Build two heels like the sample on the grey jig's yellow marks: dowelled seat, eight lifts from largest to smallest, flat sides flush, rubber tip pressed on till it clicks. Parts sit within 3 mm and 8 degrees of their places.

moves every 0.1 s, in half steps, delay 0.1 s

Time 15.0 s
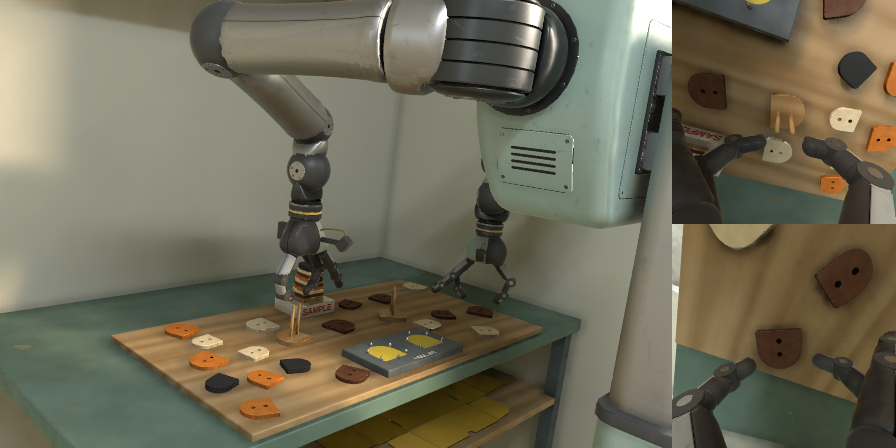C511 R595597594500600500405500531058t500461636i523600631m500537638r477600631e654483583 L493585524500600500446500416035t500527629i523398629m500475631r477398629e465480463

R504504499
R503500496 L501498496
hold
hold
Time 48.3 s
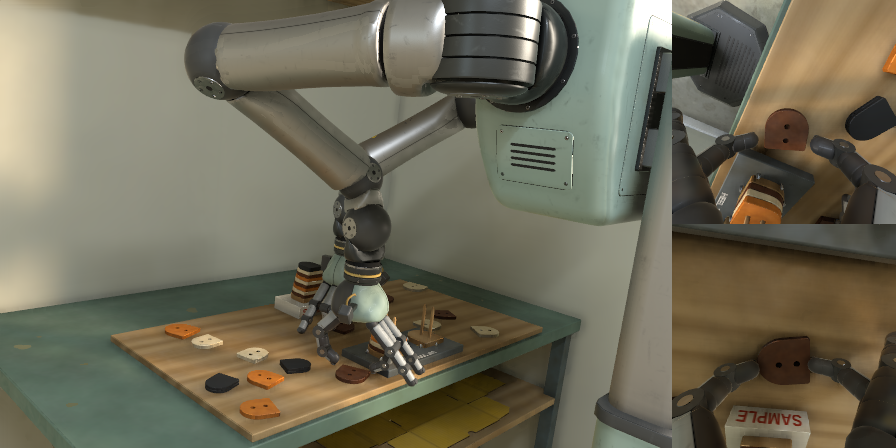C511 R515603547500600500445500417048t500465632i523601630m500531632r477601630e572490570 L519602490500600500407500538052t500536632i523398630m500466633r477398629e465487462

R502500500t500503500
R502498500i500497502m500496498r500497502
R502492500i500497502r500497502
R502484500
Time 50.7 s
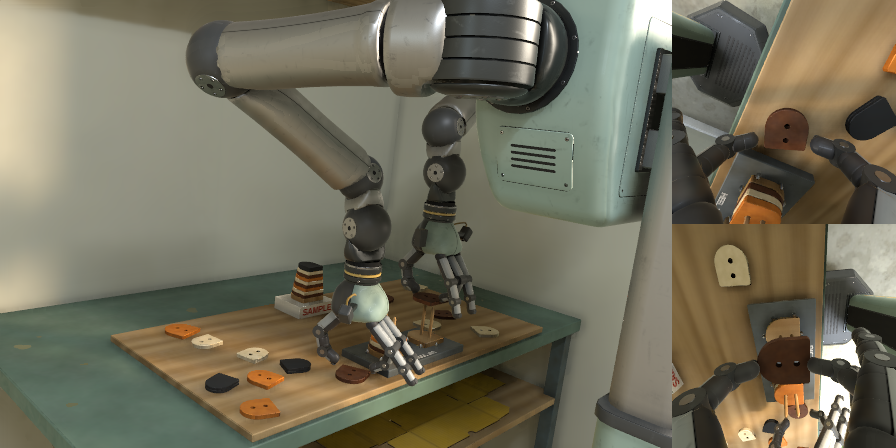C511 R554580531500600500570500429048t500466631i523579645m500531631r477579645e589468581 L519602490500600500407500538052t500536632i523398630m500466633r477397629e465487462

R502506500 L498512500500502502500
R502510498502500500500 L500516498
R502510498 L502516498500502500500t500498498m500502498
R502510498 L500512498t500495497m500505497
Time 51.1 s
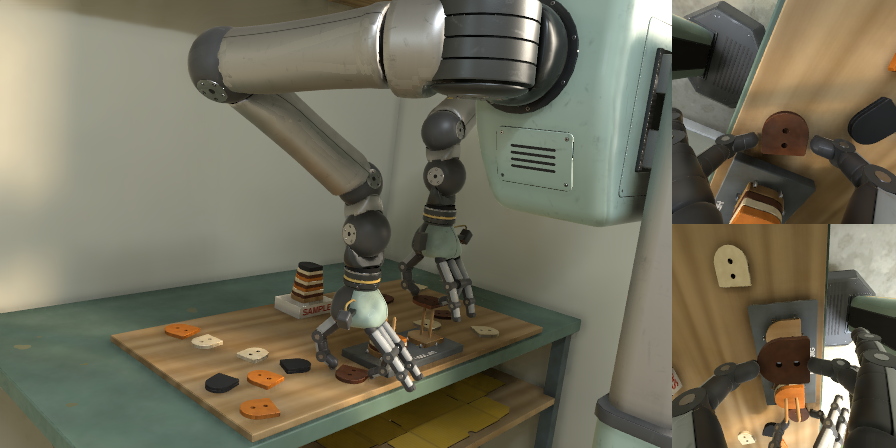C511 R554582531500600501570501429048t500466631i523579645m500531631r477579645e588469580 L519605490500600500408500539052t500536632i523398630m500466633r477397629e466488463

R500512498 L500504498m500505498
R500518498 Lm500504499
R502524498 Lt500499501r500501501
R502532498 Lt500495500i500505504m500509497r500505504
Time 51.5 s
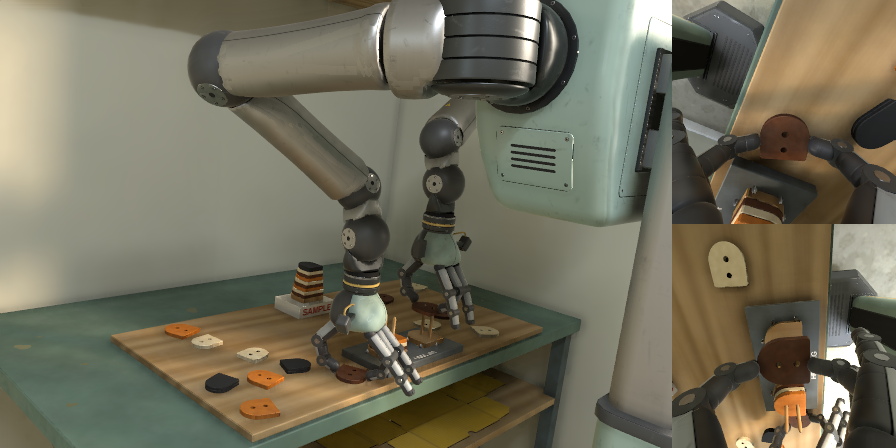C511 R554586531500600501570501429048t500466631i523579645m500531631r477579645e588471580 L519606490500600500408500539046t500533629i523398630m500469631r477398629e466490463

R502536498 Lt500491499i500506505m500515494r500506505
R502538498 Li500506505m500514495r500506505
R500536498 L500498498t500493497i500506505m500510497r500506505
R500528498e506534503 L500496498t500494497i500506505m500508498r500506505
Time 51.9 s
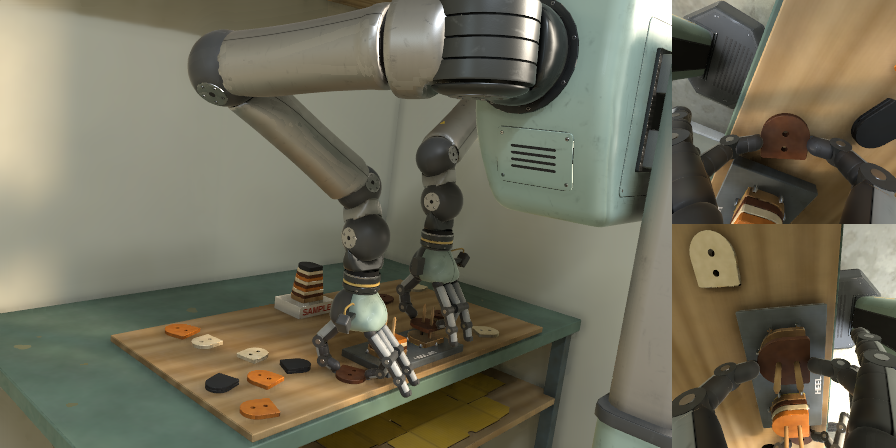C511 R554594531500600501570501429048t500466631i523579645m500531631r477579645e586478580 L519606490500600500408500539043t500532630i523404634m500472630r477403634e466489463

R502518498t500509497m500486495e509530504 L500490498i500506504m500509497r500506504
R502506498t500503499m500495499e508516503 L502484498t500491496i500503502m500512496r500502502
R500496498t500500501m500500501e504502503 L502476500m500513496
R500490498t500499501m500501501e504496503 L502458500500504500500t500490496i500502501m500514495r500502501
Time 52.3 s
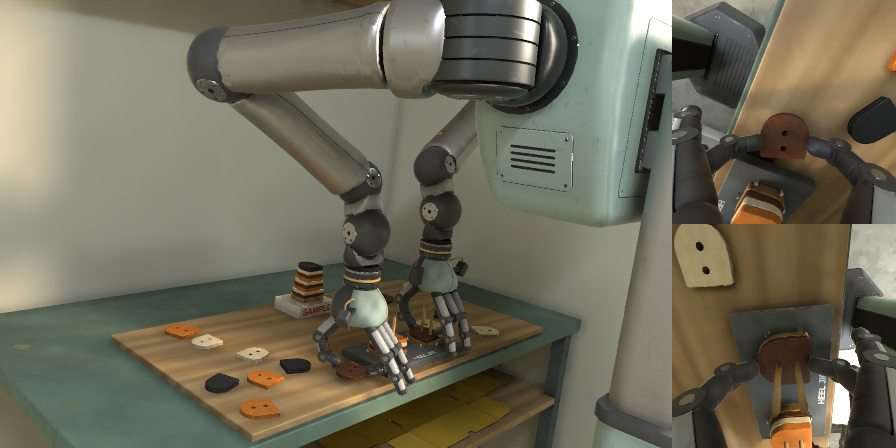C511 R554598531500600501570501429048t500466631i523579645m500531632r477579645e587483580 L519603490500600500408500539042t500532630i523410639m500471630r477409638e466488462

R502488498t500498502m500502502 L504438503500510500500i500503502m500516494r500502501
R502490498t500497504i500506497m500503504r500506497 L509424508500524500500
R502492498t500499501i500514492m500502502r500514492 L512418512500538500500t500489496i500504502m500517493r500504502
R504490501500496500500i500514492m500501501r500514492 L517432517500556500500m500518493r500505503e513438517
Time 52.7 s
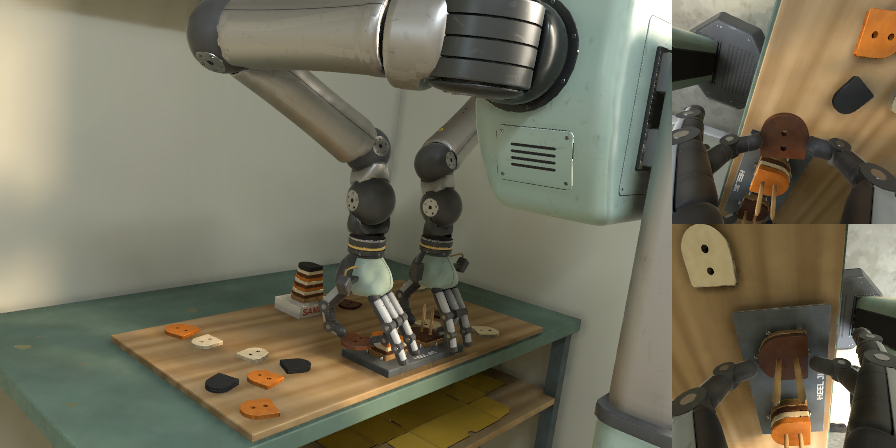C511 R554596531500600501570501429053t500463633i523582644m500534635r477582644e588482581 L520589492500600500414500551042t500531630i523412640m500471631r477411639e465479462

R509488506500492500500t500500499i500513491r500513491 L520452524500570500500t500488495i500504502m500519492r500506503e522450526
R525492517500482500500i500510493m500501500r500510493 L524474527500578500500i500505502r500506503
R545496531500466500500i500508493r500508493e561500523 L525490529502582500500
R570498551500448500500i500506495r500506495e610514534 L525498529502584500500i500505502r500505502
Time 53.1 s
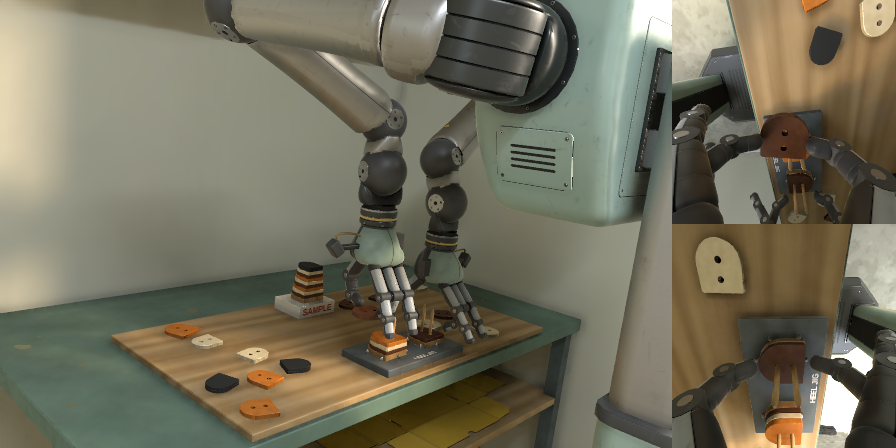C511 R558594534500600501578501437053t500464633i523597634m500534635r477597634e591480582 L524580497500600500453500588042t500531630i523418643m500471631r477418643e469468467

R591500568500432500500e648516535 L525498531502586502500
R601506571500426500500i500502498r500502498 L525498529502584502500
R599512569500426500500i500501499r500501499 L524498527502580500500
R583522560500434500500e631508496 L520502524502578500500i500501501m500518493
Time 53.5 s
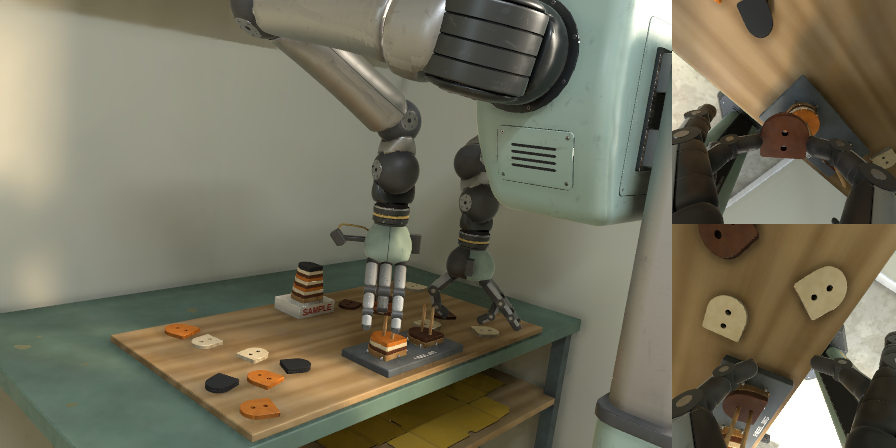C511 R578595549500600500599500483054t500463633i523602630m500535635r477602630e620482589 L530580504499600500515500599042t500531630i523421644m500471631r477422644e476465475

R565526546500448500500e610524486 L516504521502572500500
R547522533500462498500e574524485 L513506519500560498500
R527512519500476498500e542514492 L512506514500546498500
R513504508 L509506508502532500500
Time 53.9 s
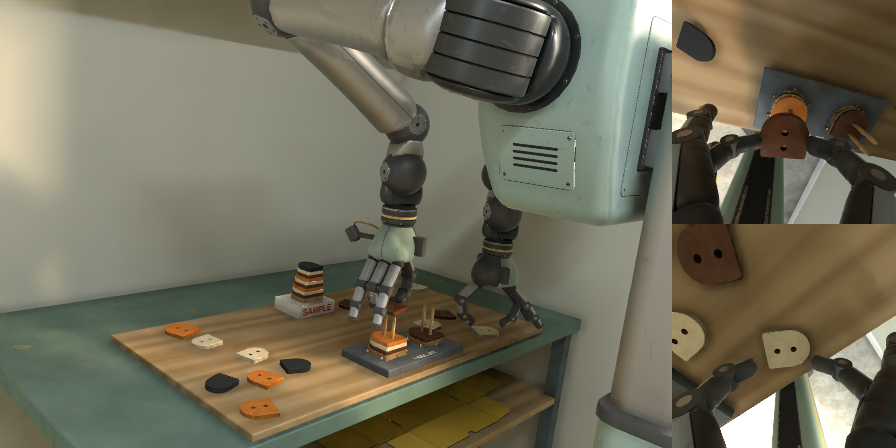C511 R591600558500600500598500518054t500463633i523603629m500535635r477603629e644486586 L533581509500600500561500579042t500531630i523422645m500471631r477422645e481464481

R504500499500498500500 L504504503502520500500
Lt500489496m500517493
L501500496500502500500
hold
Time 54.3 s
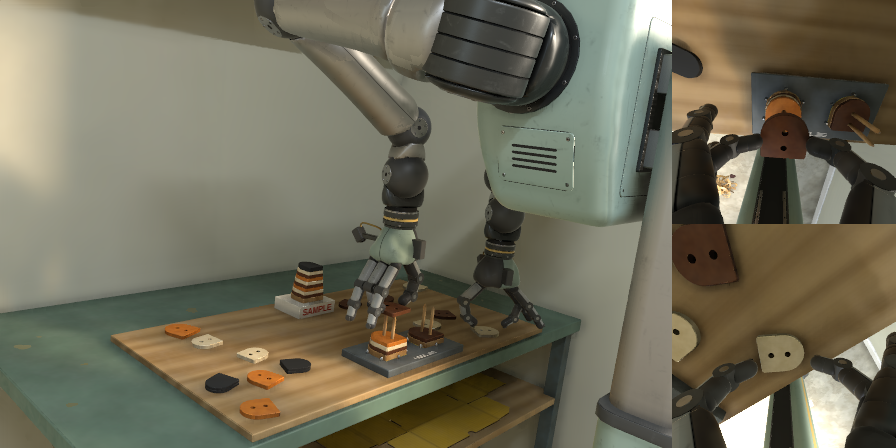C511 R592601559500600500598500521054t500463633i523603629m500535635r477603629e647486585 L534582510500600500571500571042t500531630i523422645m500471631r477422645e483464482

L500498498
hold
L500498498
R498498498
R496498497 L499498496
hold
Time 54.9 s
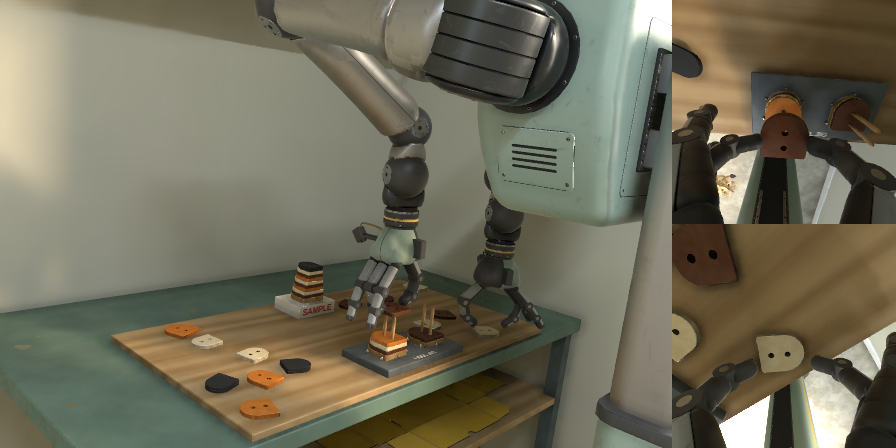C511 R592601559500600500598500521054t500463633i523603629m500535635r477603629e647486585 L534582510500600500571500571042t500531630i523422645m500471631r477422645e483464483

hold
hold
R500502500500498500500 L500500498500502502500
R499508504e502510498 L498502500
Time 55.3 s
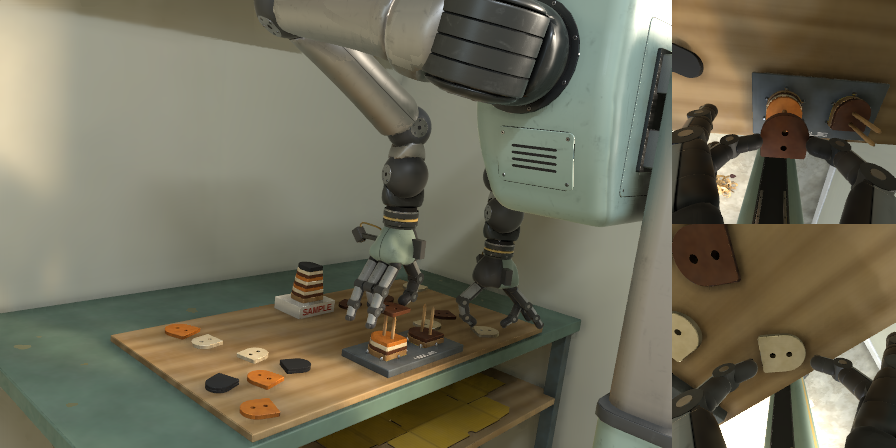C511 R591601559500600500598500521054t500463633i523603629m500535635r477603629e646486586 L534582510500600500571500570042t500531630i523422645m500471631r477422645e483463482

R502514502502498500500e503518496 L498502500502502502500
R502518500t500502498m500499498e500518498 L500504498
R500512498t500505496m500495496e498510500 L501506496
R498504498500500500500e500506500 L498508498
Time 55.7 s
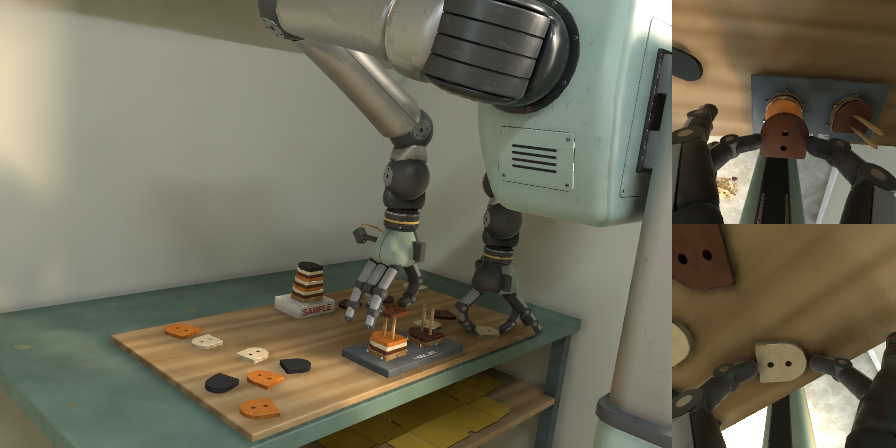C511 R591604560500600500598500522052t500464632i523603629m500534634r477603629e647489585 L534583511498600500572501569042t500531630i523422645m500471631r477422645e484464483

Rt500499501m500496498e498504500 L498510498
Rm500501500 L500512498
Rt500501502i500498502m500496499r500498502 L500516498
Ri500495504r500495504 L501524496
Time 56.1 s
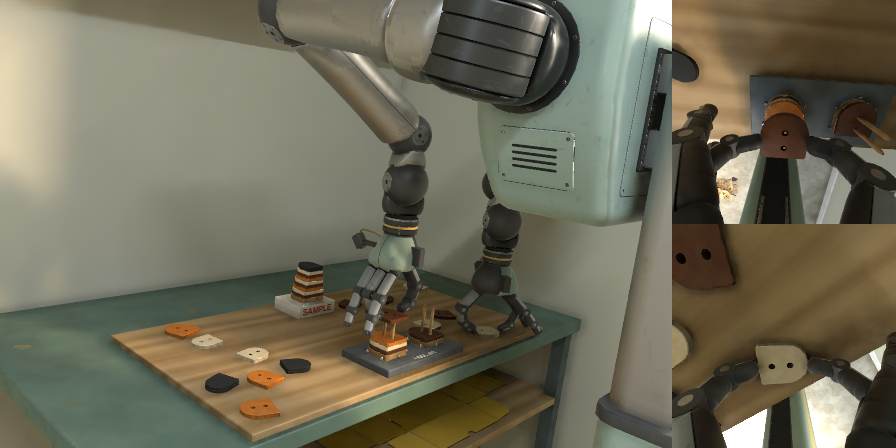C511 R591604560500600500598500522049t500465631i523603629m500531631r477603629e647490585 L534586511498600500572501569042t500531630i523422645m500471631r477422645e484466484

Rt500504499i500494505m500495498r500494505 L501530496e508518510
R500496498t500504497i500495504m500494498r500495504 L500530498e508518510
R500494498i500496503r500496503 L498524498
R501490496 L500516498t500492497m500513495
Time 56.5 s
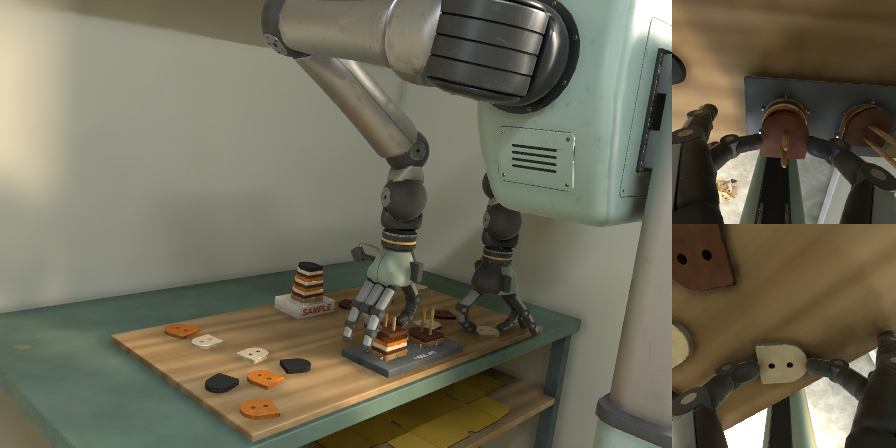C511 R591604560500600500598500522044t500467630i523597634m500529630r477597634e647490585 L534592511498600500572501569042t500531630i523422645m500471631r477422645e485470486

R501484496t500503498i500498502r500498502 Lt500497499m500505499
R498474498t500504498i500498502m500494498r500498502 Lt500501500m500499500
R495456495500496500500t500505498i500496502m500493498r500496502 L499494496
R491438492500492500500i500499501m500492497r500499501 L499490496
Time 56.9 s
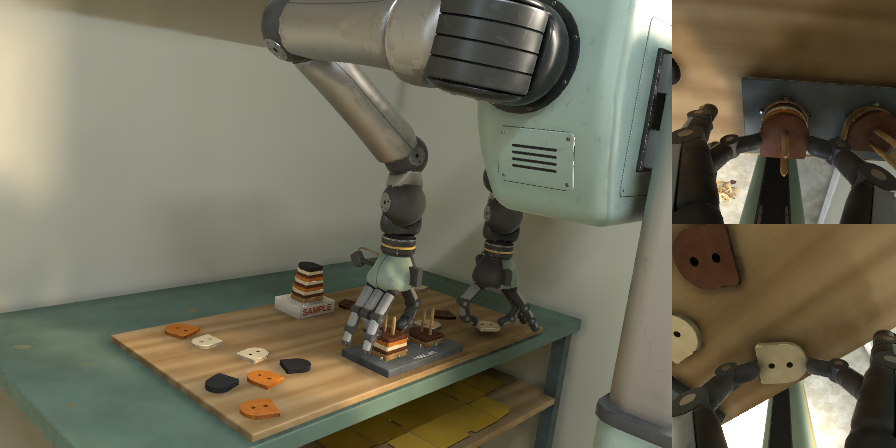C511 R591600560500600500597500522044t500467629i523594636m500529630r477594636e648489585 L534594511498600500572501569043t500532630i523422645m500471631r477422645e485471486

R481422482500482500500t500506498i500498501m500491497r500498501 L500484498t500501500i500497499m500499500r500497499
R471416472500468500500i500496502m500490497r500496502e470460511 L500476498t500503500i500491495m500497500r500491496
R457432459500454500500t500507498i500498501m500489496r500498501 L499458496500498500500t500504502i500486492m500495503r500484491
R446452451500444498500i500496502m500488496r500496502 L495442495500494500500i500484489r500485491
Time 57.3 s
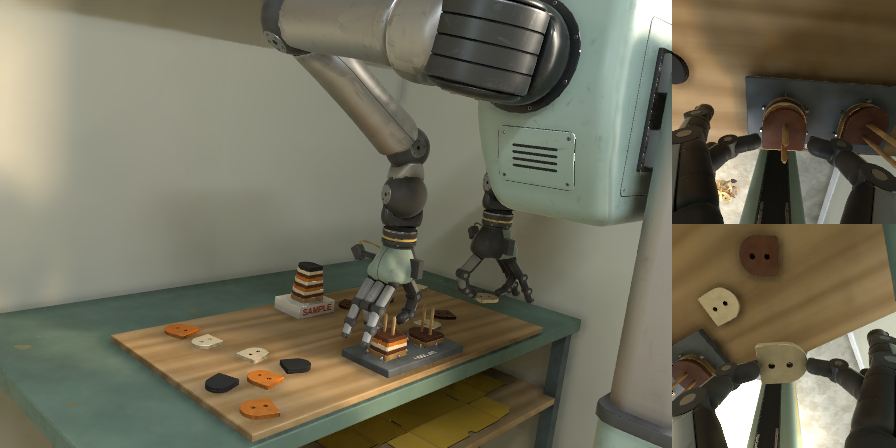C511 R586583556499600500591501540044t500467629i523590639m500529631r477590639e646482586 L534589510498600500572501570046t500533630i523417643m500469631r477416642e485469485

R441474446498436498500t500508497i500496503m500488495r500496503 L482436489500484500500i500487491r500487491
R435490443498432500500t500509497i500494503m500487495r500494503 L471440478500470500500i500490492r500491493
R436498441500432500500i500495503m500486494r500495503 L457460468500454498500r500494495
R436498441500432502500 L444482459500438498500i500495496
